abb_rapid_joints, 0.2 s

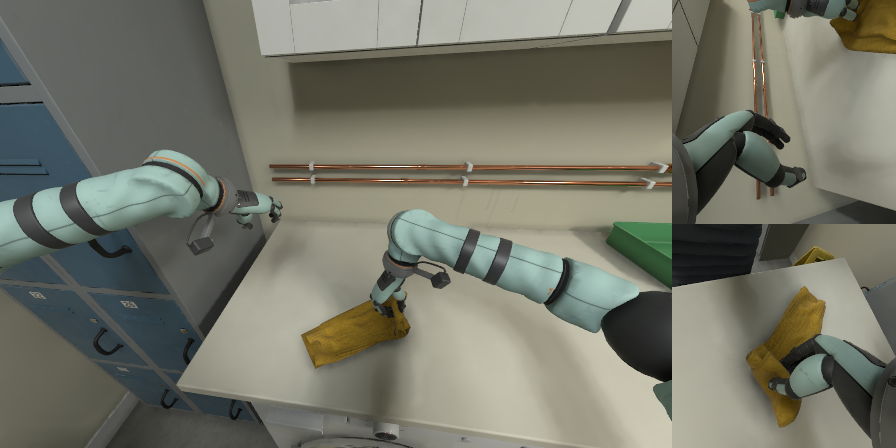R joints 90 30 -68 81 124 -101 -13, 497 -8 48, 17 -40 -90, -35 83 -43, 6, tips 14 31 105, 17 50 105, 4 49 105. L joints 73 94 -44 123 90 -67 18, 524 297 225, 47 34 -81, -67 74 -8, 39, tips 12 -13 105, 18 -65 105, 3 -65 106. Torso joints 214. Base. Head 15 24. Camera 168 25 480, 81 23 -54, 25 -97 -4
T_ROB_R: MoveAbsJ [90.4,30.0,-68.1,81.1,124.0,-101.4,-13.3], vmax, fine, tool0;
T_ROB_R: g_MoveTo 6.0;
T_ROB_R: Set_thumb [13.7,31.1,104.6];
T_ROB_R: Set_index [17.2,50.1,104.9];
T_ROB_R: Set_middle [3.6,49.3,104.7];
T_ROB_L: MoveAbsJ [72.7,94.3,-44.0,122.9,90.4,-66.7,18.5], vmax, fine, tool0;
T_ROB_L: g_MoveTo 39.0;
T_ROB_L: Set_thumb [12.4,-13.4,104.6];
T_ROB_L: Set_index [17.6,-65.0,105.2];
T_ROB_L: Set_middle [3.2,-65.0,105.5];
Set_torso [213.6];
Set_base [0.0,0.0,0.0];
Set_head [14.9,24.0];

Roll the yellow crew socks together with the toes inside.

T_ROB_R: MoveAbsJ [93.9,27.9,-72.4,81.2,123.4,-104.9,-8.9], vmax, fine, tool0;
T_ROB_R: g_MoveTo 0.0;
T_ROB_R: Set_thumb [12.7,37.2,102.5];
T_ROB_R: Set_index [17.2,47.0,104.0];
T_ROB_R: Set_middle [3.6,48.0,104.2];
T_ROB_L: g_MoveTo 39.1;
T_ROB_L: Set_thumb [12.5,-13.2,104.6];
T_ROB_L: Set_index [17.6,-64.4,105.2];
T_ROB_L: Set_middle [3.3,-65.1,105.5];
Set_base [-0.1,0.0,0.0];
Set_head [14.9,24.1];
